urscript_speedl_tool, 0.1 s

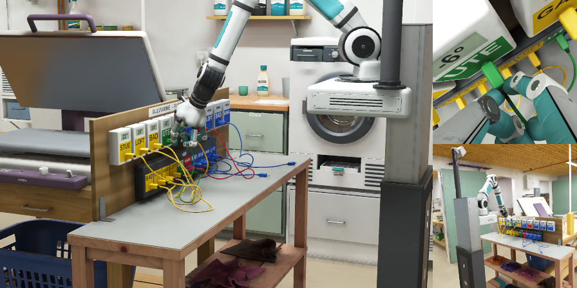R -126 389 2183, -44 86 28, 81 51 -28, 39, tips 0 28 101, 9 -2 146, 16 22 108, -16 22 108, -7 -1 145. Base. Camera 562, 0 18 98, 100 0 0

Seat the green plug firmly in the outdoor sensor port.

speedl(in_tool([-0.009, -0.015, 0.000, 0.00, 0.00, 0.00]), a=5)
rq_move(193)
set_thumb([0.000, 0.000, 0.000])
set_index([0.000, 0.000, 0.000])
set_middle([0.000, 0.000, 0.000])
set_ring([0.000, 0.000, 0.000])
set_little([0.000, 0.000, 0.000])
set_base([0.000, 0.000, 0.00])
